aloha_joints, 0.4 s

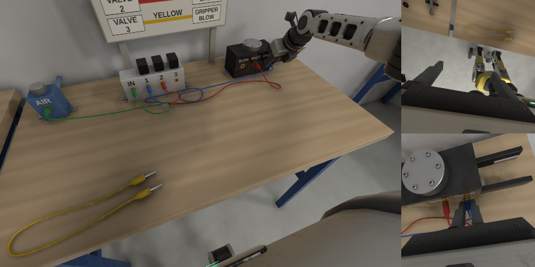R joints 83 53 -99 46 103 -45 -11, 631 -500 57, 54 1 -84, 1 -100 -1, 13. L joints 25 123 23 129 -33 102 -135, 198 278 351, 0 0 -100, 0 -100 0, 110. Torso joints 417. Base. Head -20 52. Camera 110 -25 433, 58 -21 -78, -34 -94 0
[0.433, 2.151, 0.399, 2.256, -0.582, 1.786, -2.351, 1.00, 1.457, 0.925, -1.730, 0.809, 1.804, -0.783, -0.184, 0.12, 0.417, 0.000, 0.000, 0.000, -0.350, 0.900]

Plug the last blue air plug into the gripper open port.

[0.439, 2.147, 0.398, 2.257, -0.581, 1.789, -2.349, 1.00, 1.470, 0.966, -1.742, 0.881, 1.769, -0.765, -0.137, 0.00, 0.417, 0.000, 0.000, 0.001, -0.351, 0.900]
